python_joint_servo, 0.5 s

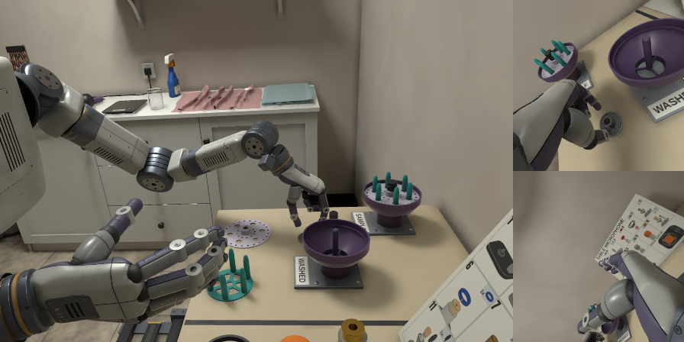R joints -2 21 16 138 -125 45 -97, 491 -212 323, 47 87 15, 88 -47 -6, 96, tips 15 -12 123, 21 106 124, 4 106 125, -13 107 122, -28 104 102. L joints 34 24 -21 89 28 -76 22, 651 224 47, 0 -14 -99, -100 0 0, 21, tips 15 -22 124, 15 -72 125, 6 -43 74, -10 -40 66, -21 -39 60. Torso joints 637. Camera 628 -562 543, -10 90 -42, 99 8 -7
right.servo_j([-0.029, 0.367, 0.276, 2.407, -2.186, 0.791, -1.701])
right.gripper.move(0.096)
right.move_thumb(0.015, -0.012, 0.123)
right.move_index(0.021, 0.106, 0.124)
right.move_middle(0.004, 0.106, 0.125)
right.move_ring(-0.013, 0.107, 0.122)
right.move_little(-0.028, 0.104, 0.102)
left.servo_j([0.594, 0.427, -0.367, 1.555, 0.491, -1.319, 0.391])
left.gripper.move(0.021)
left.move_thumb(0.015, -0.022, 0.124)
left.move_index(0.015, -0.072, 0.125)
left.move_middle(0.006, -0.043, 0.074)
left.move_ring(-0.010, -0.040, 0.066)
left.move_little(-0.021, -0.039, 0.060)
torso.move(0.637)

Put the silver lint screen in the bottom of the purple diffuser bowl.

left.servo_j([0.563, 0.420, -0.372, 1.523, 0.477, -1.260, 0.381])
left.move_middle(0.006, -0.043, 0.075)
